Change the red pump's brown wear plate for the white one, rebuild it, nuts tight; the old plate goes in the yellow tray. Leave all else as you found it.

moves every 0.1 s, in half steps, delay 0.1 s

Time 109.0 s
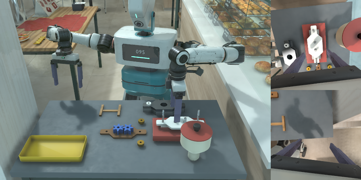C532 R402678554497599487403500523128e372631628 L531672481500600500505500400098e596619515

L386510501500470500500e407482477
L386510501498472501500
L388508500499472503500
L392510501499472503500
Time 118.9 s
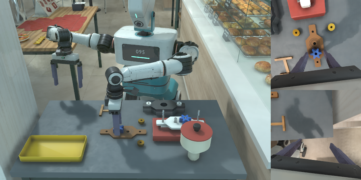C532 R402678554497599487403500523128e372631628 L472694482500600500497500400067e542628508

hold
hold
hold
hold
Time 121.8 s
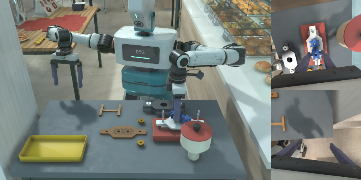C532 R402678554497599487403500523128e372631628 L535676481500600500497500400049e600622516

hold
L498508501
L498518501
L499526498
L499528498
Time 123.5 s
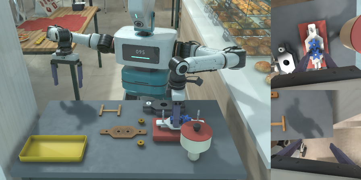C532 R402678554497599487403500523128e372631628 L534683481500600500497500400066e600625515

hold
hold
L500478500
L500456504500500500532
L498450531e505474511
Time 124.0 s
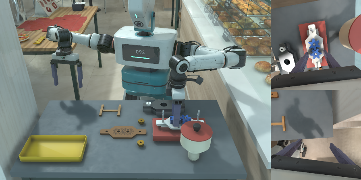C532 R402678554497599487403500523128e372631628 L535680481500600500497500400067e600625516

L494458561
L495478584
L494498597
L494510602
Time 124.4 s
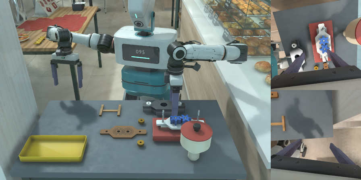C532 R402678554497599487403500523128e372631628 L533673495500600500497500400099e603620518

L493516600
L493520594e510494509
L494526582e507492508
L495532558
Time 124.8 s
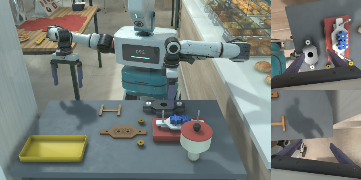C532 R402678554497599487403500523128e372631628 L532676516500600499497499400099e606620521

L496536534
L498530516
L500520504
L500510500
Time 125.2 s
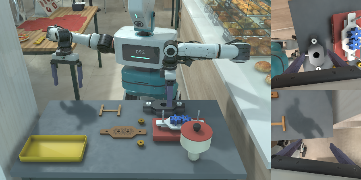C532 R402678554497599487403500523128e372631628 L531683523500600500497500400099e606621521

hold
hold
L500520500
L500540500
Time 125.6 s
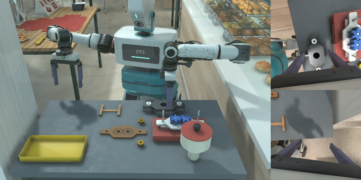C532 R402678554497599487403500523128e372631628 L531684523500600500497500400099e606621521

L500552500
L500554500
L500542500
L500524500498500501467
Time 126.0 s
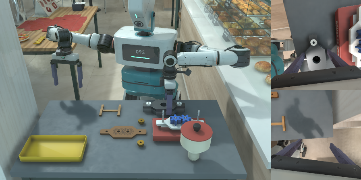C532 R402678554497599487403500523128e372631628 L531695523500600500497500400099e606626519

L500512500
hold
hold
hold
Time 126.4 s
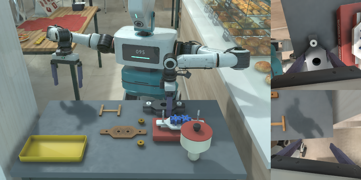C532 R402678554497599487403500523128e372631628 L531698523500600500497500400080e606627519

hold
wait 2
L500476500
L501452497e501476508
L501424487e506466515
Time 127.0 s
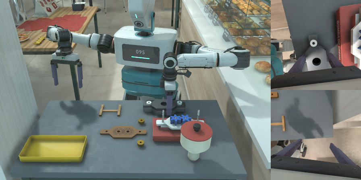C532 R402678554497599487403500523128e372631628 L532695523501600500497500400080e606627519

L507406474
L516414448501500502500
L524432426
L528442415
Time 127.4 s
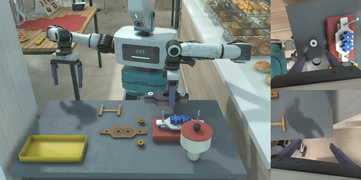C532 R402678554497599487403500523128e372631628 L534678514500600501496501400080e608621522

L528442415
L526442416
L526444416e490486497
L525450419e488486496
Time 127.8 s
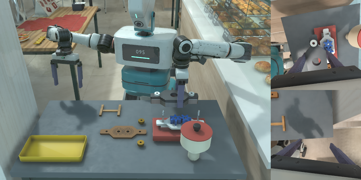C532 R402678554497599487403500523128e372631628 L541667496500600501496501400080e608621522

L524458426e485486495
L516484444
L510506466
L504516483
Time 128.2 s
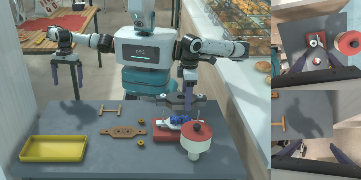C532 R402678554497599487403500523128e372631628 L545662482500600501497501400080e605618521

L502510495
L498504501
L498498501
hold
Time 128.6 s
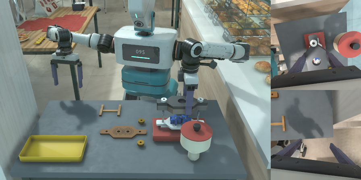C532 R402678554497599487403500523128e372631628 L546665481500600500497500400080e605620520

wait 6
L499494503
hold
hold
hold
L500504500
L498514501
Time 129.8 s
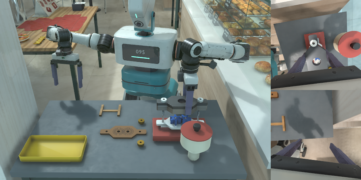C532 R402678554497599487403500523128e372631628 L546665481500600500497500400080e605620520

L499522503
L499522503
L500520500
L500516500
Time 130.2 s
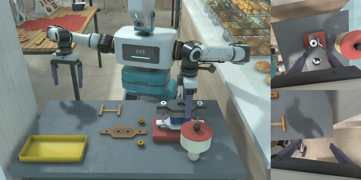C532 R402678554497599487403500523128e372631628 L545670481500600500497500400080e606622520

L500512500
L498508501
L498502501
hold
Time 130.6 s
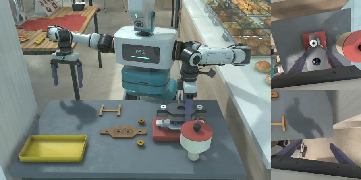C532 R402678554497599487403500523128e372631628 L546674481500600500497500400080e607624520

L501494502499500503500
hold
hold
L498506501
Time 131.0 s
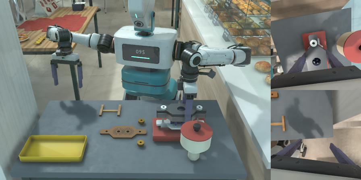C532 R402678554497599487403500523128e372631628 L546675481500600500497500400080e608624520

L498518501
L500528500
L500526500501500502500
L499520503
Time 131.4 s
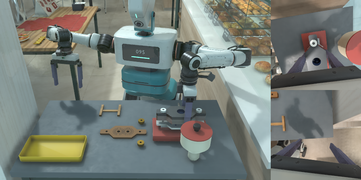C532 R402678554497599487403500523128e372631628 L546680481500600500497500400080e608627520

L499510503
L500502500
L500498500
hold
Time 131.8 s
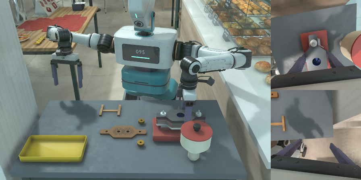C532 R402678554497599487403500523128e372631628 L546683481500600500497500400080e609628520

hold
L498502501500500500520
L498500501
hold
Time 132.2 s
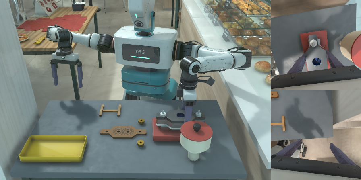C532 R402678554497599487403500523128e372631628 L546683481500600500497500400080e609628520

hold
hold
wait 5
L502500499
hold
